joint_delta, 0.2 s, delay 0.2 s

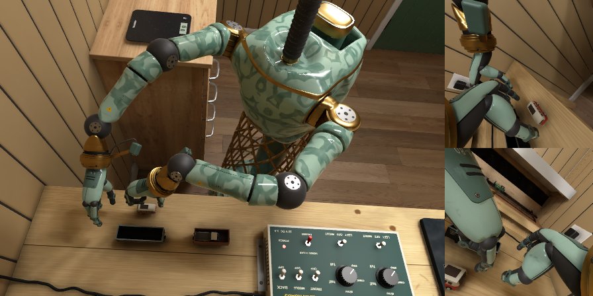R joints 114 0 9 49 -128 32 114, 589 -49 69, 12 30 -95, 82 51 26, 32, tips 13 9 105, 13 70 105, 5 37 62. L joints 96 13 87 74 -104 -58 19, 508 -11 55, 10 13 -99, -72 70 2, 41, tips 13 -2 105, 12 -75 105, 5 -37 62. Torso joints 673. Camera 574 258 760, -39 -32 -86, -73 68 8

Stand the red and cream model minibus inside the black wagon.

R491505497489503496494501t500500500i500500500m500500500 L491488498482499515492499t500499500i500500500m500500500
